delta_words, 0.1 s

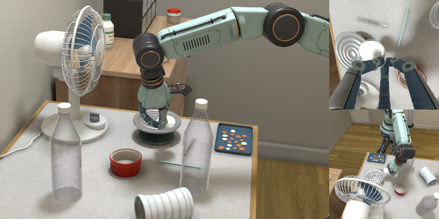R 23 740 1379, 16 96 24, -54 29 -79, 0, tips 0 -8 146, 5 5 146, -6 5 144. Camera 1596, 2 45 89, 100 -5 0

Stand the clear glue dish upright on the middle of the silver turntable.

R right 5 away 33 tipaway 2 ccw 13 tipright 1 open 17t500520487i477484480m520487484
